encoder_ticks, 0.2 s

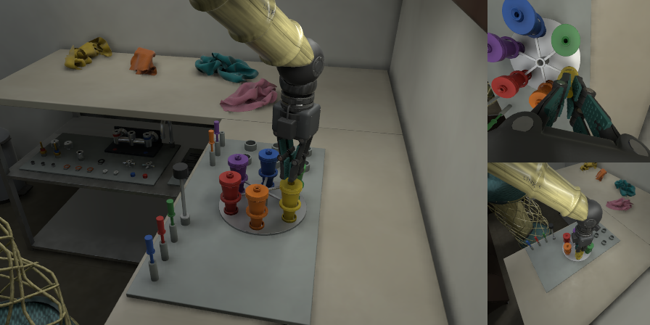R joints 130 35 20 92 -50 -53 -11, 798 -395 149, 0 0 -100, 53 -85 0, 6. Torso joints 654. Camera 392 -1030 627, 36 77 -53, 91 -42 0
3530,2450,2271,3092,1477,1449,1928,6,654

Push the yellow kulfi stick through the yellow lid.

3529,2451,2271,3092,1478,1449,1927,26,654
